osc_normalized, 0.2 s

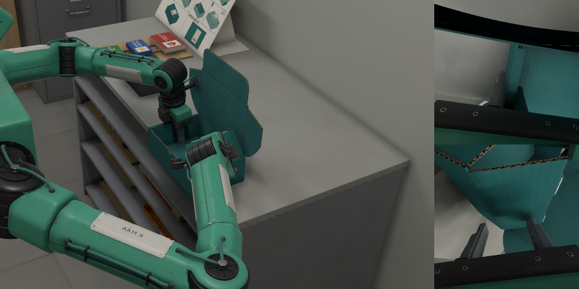R 613 -124 881, 62 55 -56, 0 71 70, 62. L 606 118 796, 14 -1 -99, 2 -100 1, 9. Base. Camera -72 -1155 1777, 44 69 -57, 86 -51 5

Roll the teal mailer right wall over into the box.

[0.031, 0.067, -0.049, -0.220, 0.008, -0.001, -0.14, 0.000, 0.000, 0.000, 0.000, 0.000, 0.000, 1.00, 0.000, 0.000, 0.000]
